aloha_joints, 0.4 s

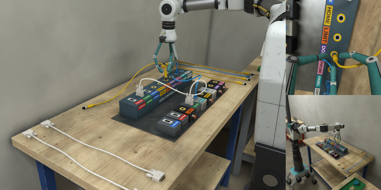R joints 112 62 -119 76 -78 82 -149, 571 -433 124, 0 0 -100, 94 -33 0, 33, tips 0 -23 200, 20 12 199, -20 11 200. Torso joints 368. Base. Camera -22 609 532, 53 -74 -41, -82 -58 0
[1.958, 1.077, -2.081, 1.327, -1.370, 1.427, -2.608, 0.19, 0.000, -0.023, 0.200, 0.020, 0.012, 0.199, -0.020, 0.011, 0.200, 0.368, 0.000, 0.000, 0.000]

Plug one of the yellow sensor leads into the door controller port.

[1.950, 1.064, -2.079, 1.305, -1.365, 1.425, -2.618, 0.05, 0.000, -0.012, 0.200, 0.009, 0.005, 0.199, -0.010, 0.006, 0.200, 0.368, 0.000, 0.000, 0.000]
